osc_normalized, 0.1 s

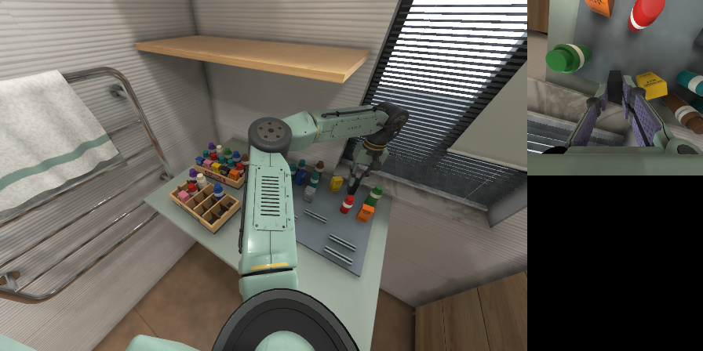R 778 -191 79, 0 0 -100, -6 100 0, 22. Base. Camera 236 22 546, 70 19 -69, 26 -96 0

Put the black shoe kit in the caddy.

[-0.001, 0.006, 0.103, 0.000, 0.000, 0.000, 0.74, 0.000, 0.000, 0.000]
